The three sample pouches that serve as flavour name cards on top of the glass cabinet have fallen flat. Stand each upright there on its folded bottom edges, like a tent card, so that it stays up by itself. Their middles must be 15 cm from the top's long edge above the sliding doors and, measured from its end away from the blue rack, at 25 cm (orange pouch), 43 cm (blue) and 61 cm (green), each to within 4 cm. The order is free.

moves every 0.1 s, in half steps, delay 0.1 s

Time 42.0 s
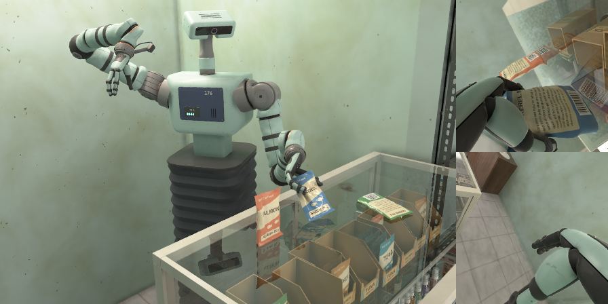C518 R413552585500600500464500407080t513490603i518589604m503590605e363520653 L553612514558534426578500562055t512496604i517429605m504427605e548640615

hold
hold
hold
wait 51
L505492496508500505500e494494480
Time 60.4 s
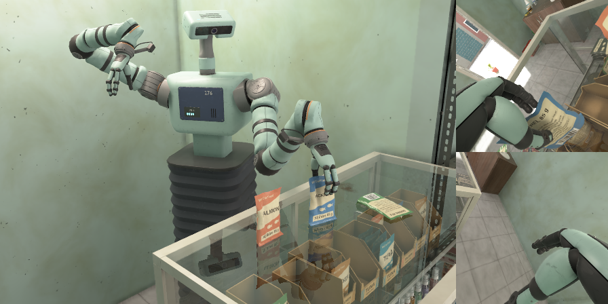C518 R414551585500600500464500407080t513490603i518589604m503590605e363519653 L558607501500600500462500593034t512485604i517438605m504437605e530612572

Lt500496500i500505500m499505500
Lt500496500i500505500m500505500
Lt500496500i500505500m500505500
Lt500496500i500505500m500505500
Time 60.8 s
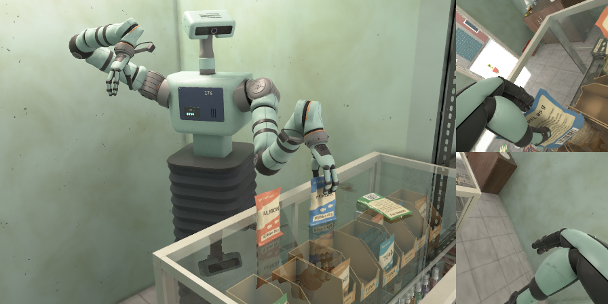C518 R414551585500600500464500407080t513490603i518589604m503590605e363519653 L558607501500600500462500593024t513480604i517444605m503444605e530612572

Lt500496500i500505500m500505500
Lt500496500i500505500m500505500
Lt500496500i500505500m500505500
Lt500496500i500505500m500505500
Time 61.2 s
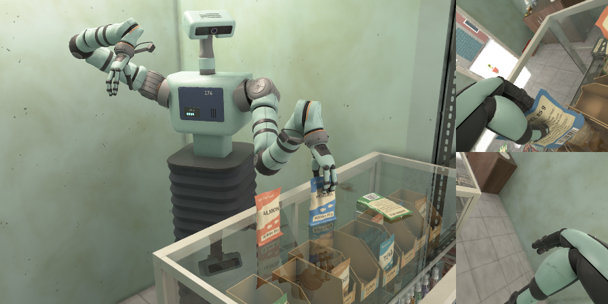C518 R414551585500600500464500407080t513490603i518589604m503590605e363519653 L558607501500600500462500593014t513476604i517450605m503450605e530612572

Lt500495500i500505500m500505500
Lt500495500i500506500m500505500
Lt500494500i500506499m500506500
Lt499494499i500507498m500506499
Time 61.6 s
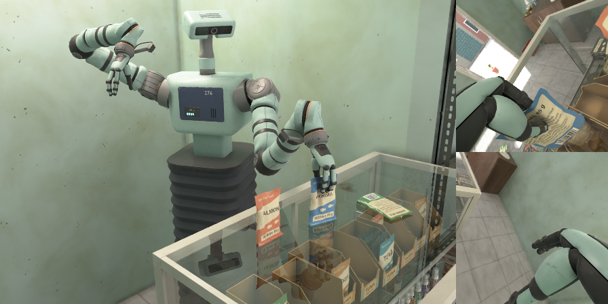C518 R414551585500600500464500407080t513490603i518589604m503590605e363519653 L558607501500600500462500593005t513472605i517455606m503455606e530612572

Lt499493499m500507499
Lt499493499
Lt500494498i500503499m501502499
Lt500491497i500505498m501503498
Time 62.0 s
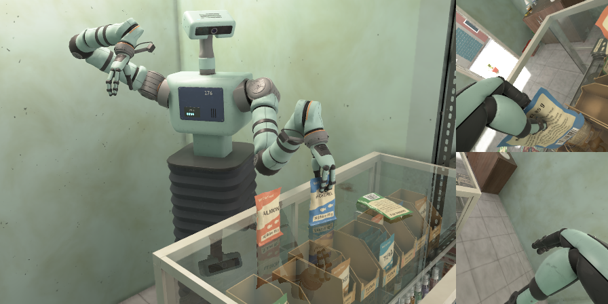C518 R414551585500600500464500407080t513490603i518589604m503590605e363519653 L558607501500600500462500593000t513470605i518457606m503460606e530612572

hold
Li499506498
hold
hold
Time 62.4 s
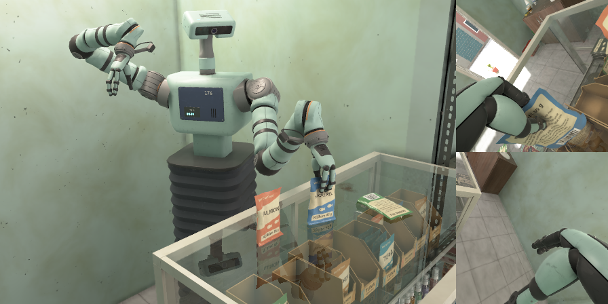C518 R414551585500600500464500407080t513490603i518589604m503590605e363519653 L558607501500600500462500593000t513469605i518457606m504459606e530612572

L500490504
L500486504
L497484508500496500500
L495484516500492500500
